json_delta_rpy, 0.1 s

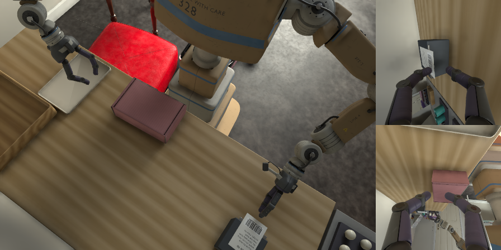R 396 -268 172, 3 58 -82, -100 2 -3, 28, tips 0 -24 146, 0 21 146. L 496 443 81, 86 -12 -50, -49 7 -87, 28, tips 0 23 146, 0 -22 146. Base. Camera 698 216 945, -37 -13 -92, -48 88 6

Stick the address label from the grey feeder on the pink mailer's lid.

{"right": {"grip": 0.24}, "left": {"position": {"x": 1.5, "y": 0.0, "z": -0.1}, "grip": 0.23, "thumb": {"thumb_x": 0.0, "thumb_y": -2.4, "thumb_z": 0.1}, "index": {"index_x": 0.0, "index_y": 3.0, "index_z": -0.1}}}
